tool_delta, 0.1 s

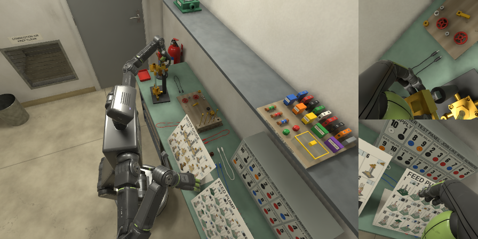R 65 908 295, -1 100 -1, 99 1 17, 96, tips 15 -12 123, 21 106 124, 4 106 125, -13 107 122, -28 104 102. L -89 969 1276, -36 93 -6, -88 -36 -30, 33, tips 15 -23 124, 24 -69 125, 6 -72 125, -10 -43 56, -22 -42 51. Base. Camera 2114, 3 80 60, 100 -4 0

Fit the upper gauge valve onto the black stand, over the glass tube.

R499500500500500500500t500500500 L508496504499501498485t503461484i497522493m500519493r500500500l500500500 B500500500
